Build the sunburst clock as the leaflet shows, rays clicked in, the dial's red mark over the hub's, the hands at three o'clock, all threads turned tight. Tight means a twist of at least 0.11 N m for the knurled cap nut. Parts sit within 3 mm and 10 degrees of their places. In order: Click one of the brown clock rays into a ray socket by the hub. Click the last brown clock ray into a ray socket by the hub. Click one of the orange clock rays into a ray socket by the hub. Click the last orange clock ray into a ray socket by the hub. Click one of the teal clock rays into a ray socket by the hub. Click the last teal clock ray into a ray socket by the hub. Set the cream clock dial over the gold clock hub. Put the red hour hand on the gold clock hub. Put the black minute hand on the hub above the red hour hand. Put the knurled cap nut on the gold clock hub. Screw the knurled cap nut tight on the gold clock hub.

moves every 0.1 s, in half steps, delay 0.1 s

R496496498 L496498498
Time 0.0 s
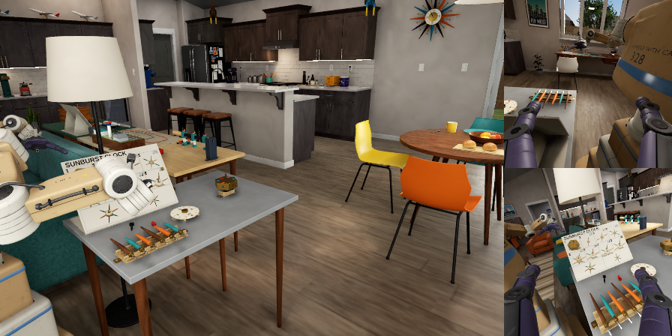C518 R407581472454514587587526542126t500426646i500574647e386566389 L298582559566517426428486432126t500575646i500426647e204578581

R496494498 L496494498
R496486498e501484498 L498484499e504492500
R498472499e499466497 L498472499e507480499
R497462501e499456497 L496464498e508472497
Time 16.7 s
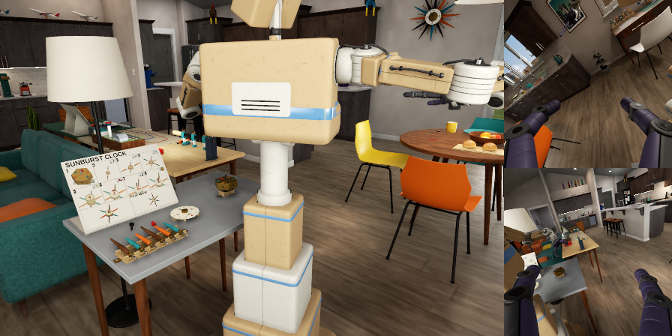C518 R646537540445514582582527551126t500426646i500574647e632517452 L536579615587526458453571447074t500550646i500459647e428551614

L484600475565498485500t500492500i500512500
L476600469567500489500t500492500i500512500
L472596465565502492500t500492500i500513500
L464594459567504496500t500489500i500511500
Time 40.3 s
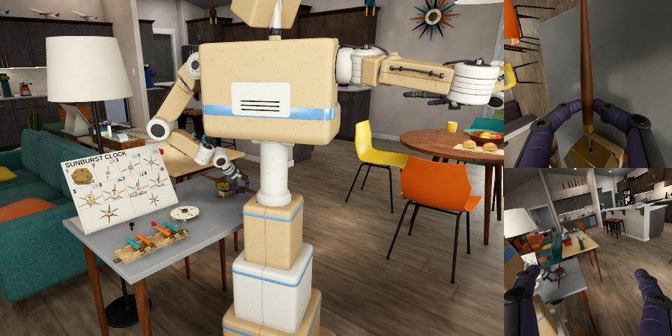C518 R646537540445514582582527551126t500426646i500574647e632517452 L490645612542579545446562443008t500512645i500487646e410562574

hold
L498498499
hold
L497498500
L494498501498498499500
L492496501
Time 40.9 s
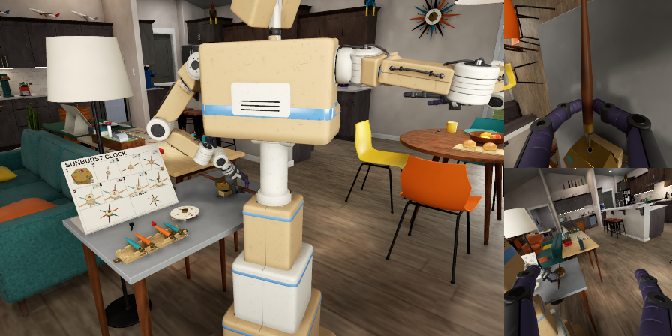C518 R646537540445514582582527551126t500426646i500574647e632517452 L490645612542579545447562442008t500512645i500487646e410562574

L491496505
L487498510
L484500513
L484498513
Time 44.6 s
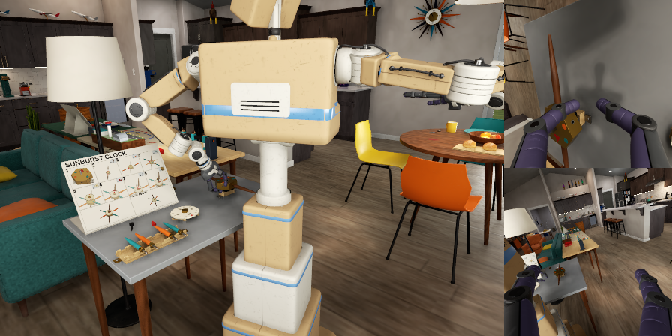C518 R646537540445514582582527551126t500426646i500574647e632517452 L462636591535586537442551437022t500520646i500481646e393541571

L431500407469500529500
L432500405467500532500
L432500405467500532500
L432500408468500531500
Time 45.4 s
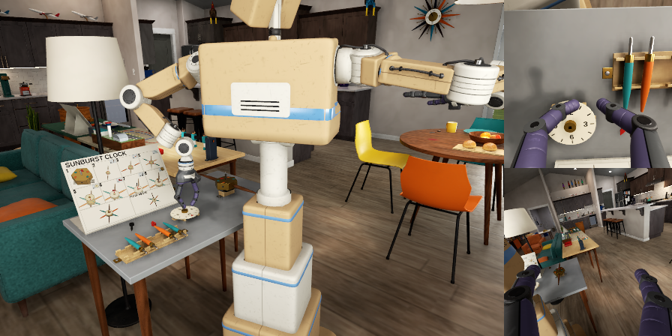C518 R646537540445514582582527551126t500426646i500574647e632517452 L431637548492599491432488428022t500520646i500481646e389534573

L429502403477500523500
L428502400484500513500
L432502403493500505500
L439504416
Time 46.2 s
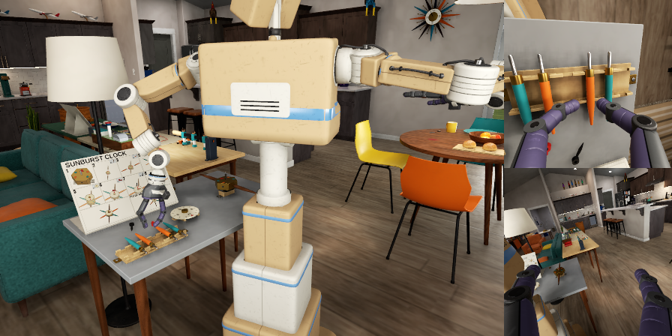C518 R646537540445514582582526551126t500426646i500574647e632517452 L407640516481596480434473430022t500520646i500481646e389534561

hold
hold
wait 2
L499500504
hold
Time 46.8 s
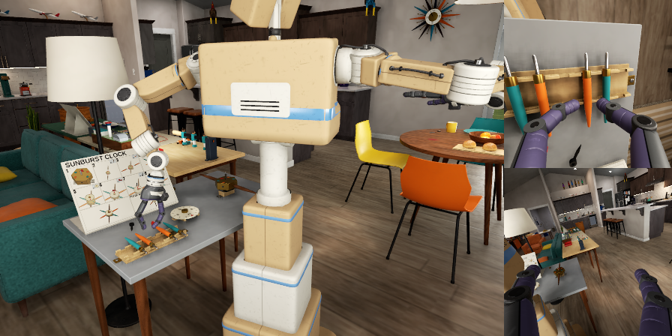C518 R646537540445514582582526551126t500426646i500574647e632517452 L407640515481596480434473430022t500520646i500481646e389534560

hold
L500498503
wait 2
L499506502
L497514498
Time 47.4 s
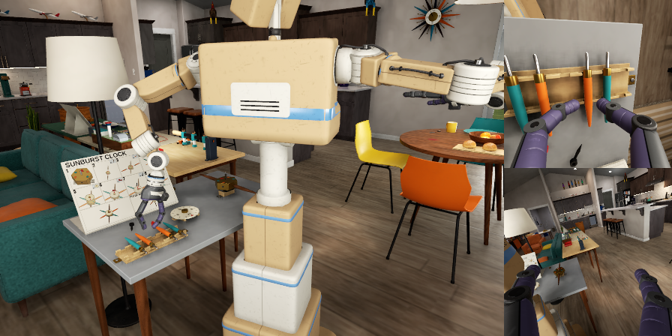C518 R646537540445514582582526551126t500426646i500574647e632517452 L407641516481596480434473430022t500520646i500481646e389535560

L494526495
L493538492
L492542491
L491540493
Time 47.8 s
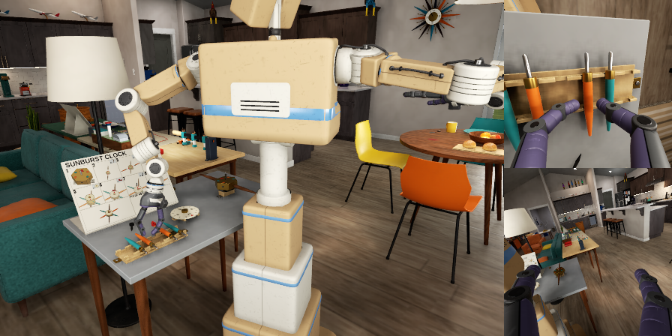C518 R646537540445514582582526551126t500426646i500574647e632517452 L405649514481596480434473430022t500520646i500481646e391539557

L494528495
L497518498
hold
L499502502
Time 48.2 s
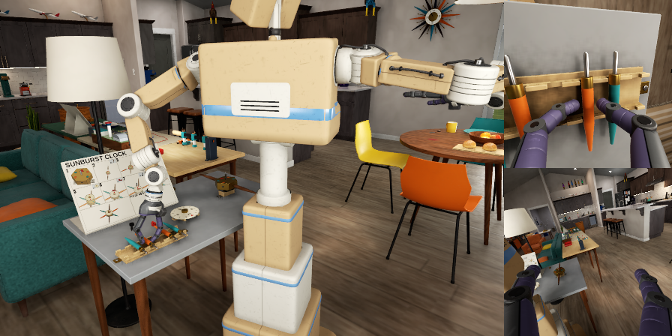C518 R646537540445514582582526551126t500426646i500574647e632517452 L405653513481596480434473430022t500520646i500481646e393542555

hold
hold
Lt500496500i500504500
hold
L500496503t500496500i500504500
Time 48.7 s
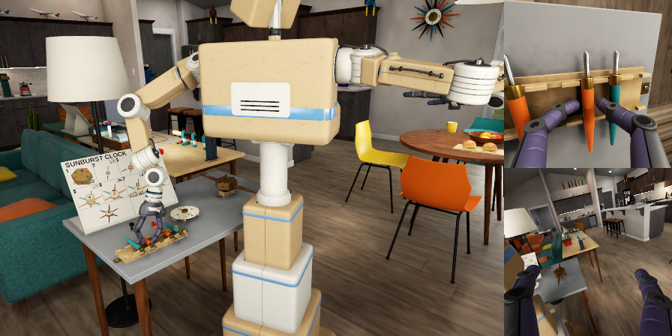C518 R646537540445514582582526551126t500426646i500574647e632517452 L405653513481596480434473430019t500518646i500482646e393542555

Lt500496500i500504500
L499498502t500496500i500504500
Lt500499500i500501500
Lt500486493i500522489
Lt500472483i500541473
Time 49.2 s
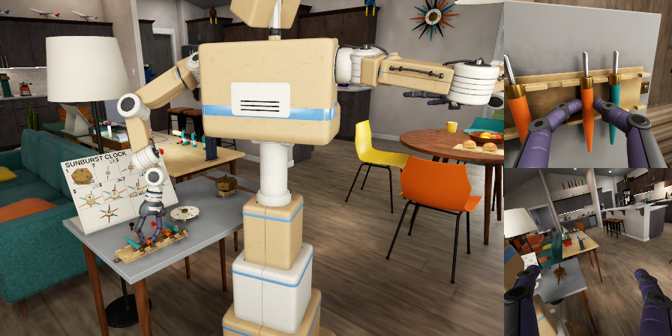C518 R646537540445514582582526551126t500426646i500574647e632517452 L405653513481596480434473430010t500513645i500486646e393542555

L500496503t500463474i500550458
L502486504t500465475i500549459
L505474509t500465476i500549459
L510454523e485476532
L513438541500502500500
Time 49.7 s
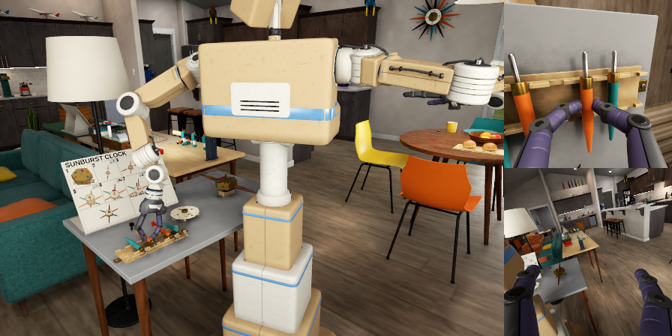C518 R646537540445514582582526551126t500426646i500574647e632517452 L406647515481596480434473430008t500512644i500487645e391539559

L516438574499506502500
L518446603497510500500
L520462620500516500500
L518476626502520501500
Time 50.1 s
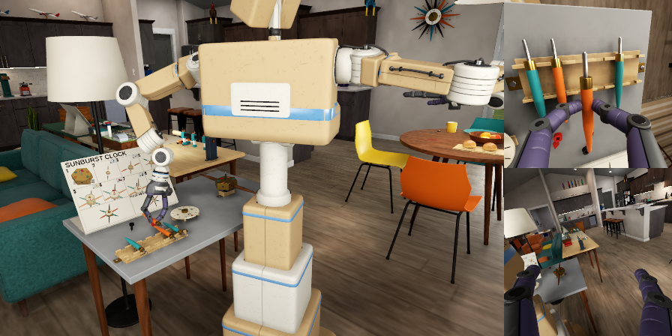C518 R646537540445514582582526551126t500426646i500574647e632517452 L410636535479596481429472435008t500512644i500487645e388529575

L515484629502524504500
L514490628505528507500
L513494625514530508500
L513496625519530508500
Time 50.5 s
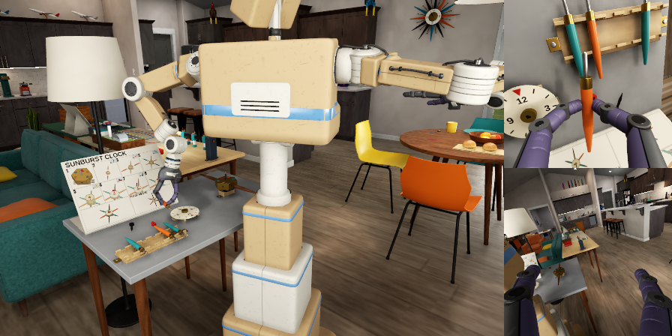C518 R646537540445514582582527551126t500426646i500574647e632517452 L413634563472596491419472449008t500512644i500487645e390527585

L520498620526530503500
L523500620531532496500
L527500618527532491500
L532498617524530486500
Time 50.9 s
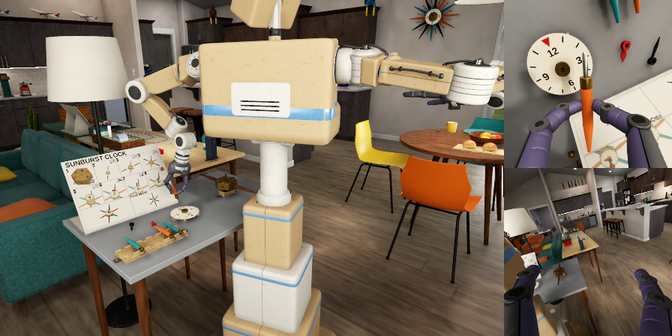C518 R646537540445514582582527551126t500426646i500574647e632517452 L418634589475595516408482464008t500512644i500487645e390526588

L541498622516530482500
L545498620507530485500
L552498615497530488500
L559498613492528491500
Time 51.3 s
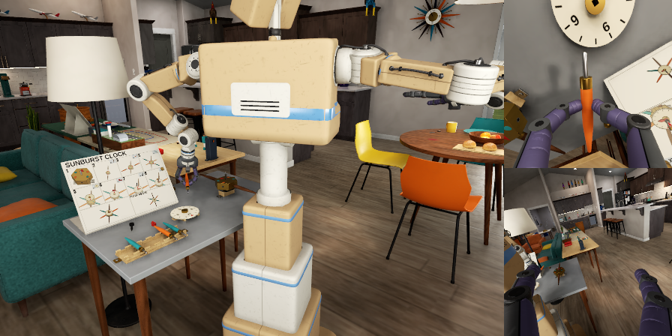C518 R646537540445514582582527551126t500426646i500574647e632517452 L429634616491596526401495485008t500512644i500487645e392527592

L563498608487526494500
L568498607485526496500
L573498604483526499500e578570562
L577498599482526501500
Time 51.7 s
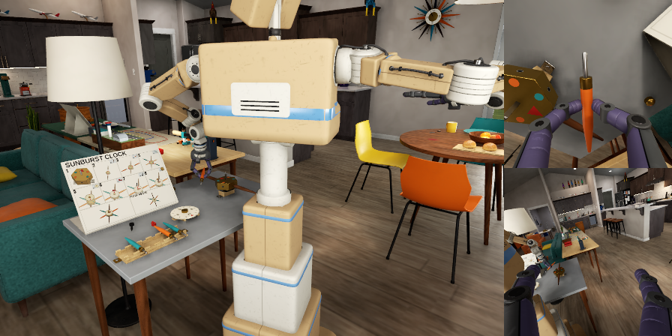C518 R646537540445514582582527551126t500426646i500574647e632517452 L442634637498598518400498502008t500512644i500487645e404541601

L584498600482524501500
L585502595484520500500
L575506582489514501500
L571510574490510500500
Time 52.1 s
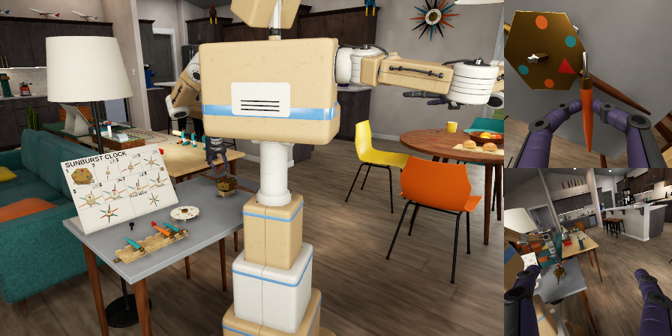C518 R646537541445514582582527551126t500426646i500574647e632517452 L463635659501600504402500520008t500512644i500487645e430547618

L561518558492506501500
L548534536
L530540514
L505532494
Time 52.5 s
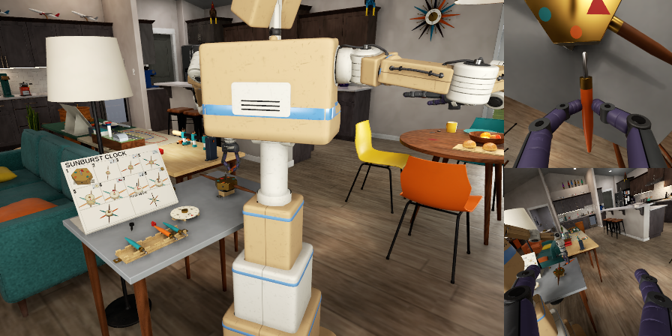C518 R646537541445514582582527551126t500426646i500574647e632517452 L475642668501600499403501523008t500512644i500487645e455545625

L493520487
hold
hold
hold
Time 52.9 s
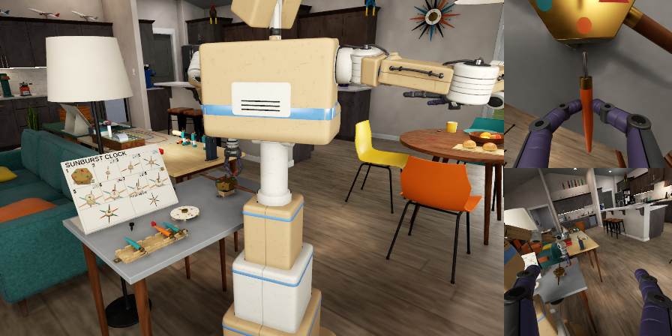C518 R646537540445514582582527551126t500426646i500574647e632517452 L474644666500600500403500523008t500512644i500487645e454547624

Lt500466478i500550458
hold
L495498496
L494498495
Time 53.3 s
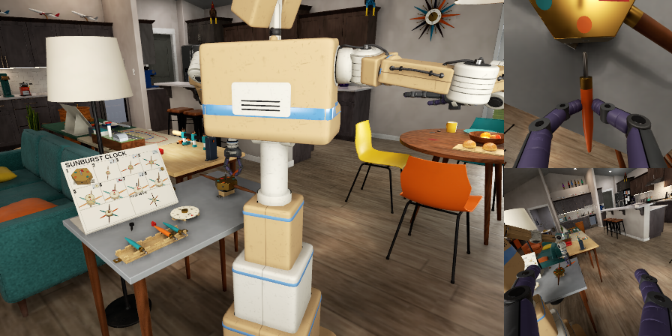C518 R646537540445514582582527551126t500426646i500574647e632517452 L474644666500600500403500523008t500512644i500487645e454547624

L492498494
hold
hold
hold
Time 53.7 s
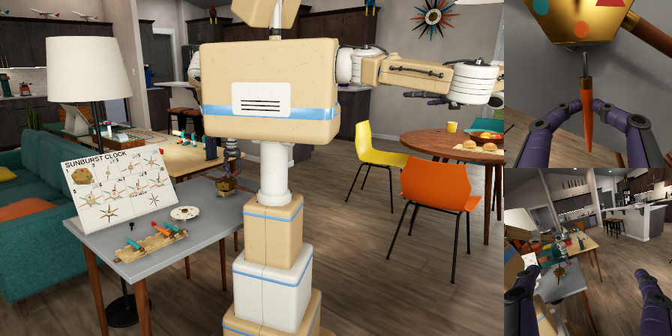C518 R646537540445514582582527551126t500426646i500574647e632517452 L473645666500600500403500523008t500512644i500487645e452548624

L501494498
L502494497
L499496492
L496496486
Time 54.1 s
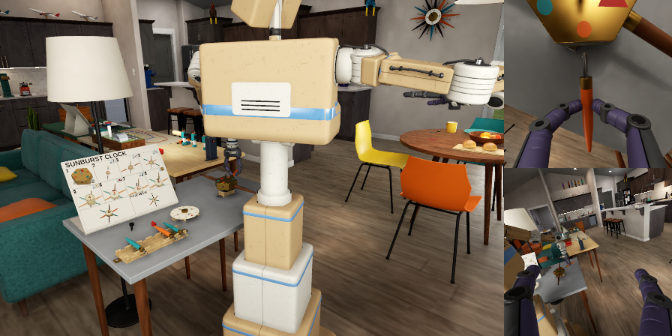C518 R646537540445514582582527551126t500426646i500574647e632517452 L474644665500600500403500523008t500512644i500487645e451548623

L494496482
L492498478
L493498477
L493498477
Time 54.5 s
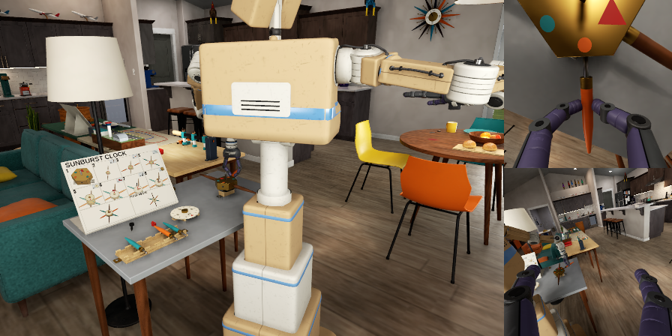C518 R646537540445514582582527551126t500426646i500574647e632517452 L473644661500600500403500523008t500512644i500487645e445550621

L493498477
L493498477
L493498479
L495498481
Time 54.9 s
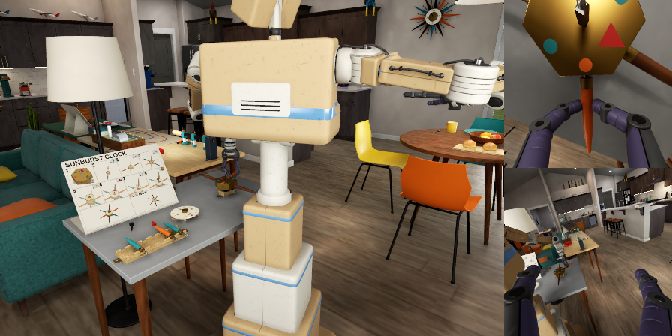C518 R646537540445514582582527551126t500426646i500574647e632517452 L472644656500600501403500523008t500512644i500487645e440551619

L494498482
L493498479
L495498478
L495498478
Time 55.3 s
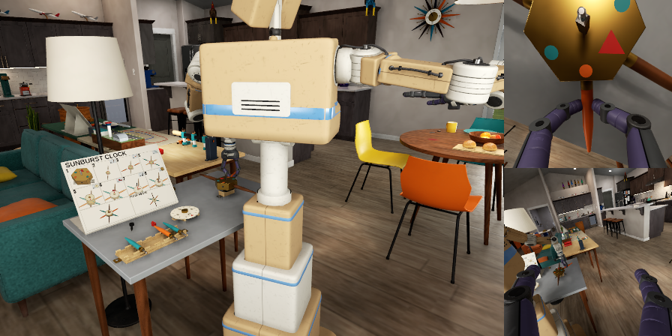C518 R646537541445514582582527551126t500426646i500574647e632517452 L472644656500600501403500522008t500512644i500488645e438552618

hold
L494508488t500468478i500545463
L497510498t500471480i500544463
L499510504i500545462
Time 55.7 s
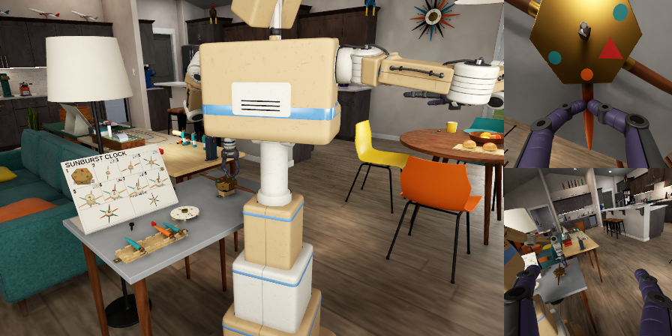C518 R646537540445514582582527551126t500426646i500574647e632517452 L472642655500600501403500523001t500507642i500490644e438551618

L500510510497500500500
L500510513
L500510513
hold
